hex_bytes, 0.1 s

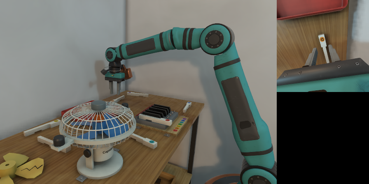R -133 307 1090, 0 100 -1, -90 0 44, 38. Camera 373, 1 27 96, 100 -2 0

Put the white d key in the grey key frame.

800804804800800800A78
